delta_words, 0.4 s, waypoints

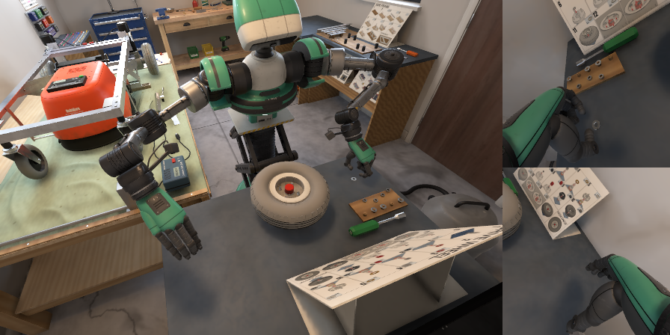R -203 496 304, 0 100 0, 74 0 -68, 95, tips 15 -8 124, 21 102 126, 4 102 125, -12 103 122, -27 100 104. L 353 659 636, 0 100 -1, -57 0 82, 16, tips 18 -25 107, 17 -69 108, 6 -44 74, -9 -40 66, -21 -39 60. Base. Camera 690, -5 69 73, 100 7 0

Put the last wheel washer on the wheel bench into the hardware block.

R right 0 open 1t500499500i500501499m500500500l500501499 L right 1 down 36 near 1 cw 1t500500500i500500500m500500500r500500500l500500500 B500500500
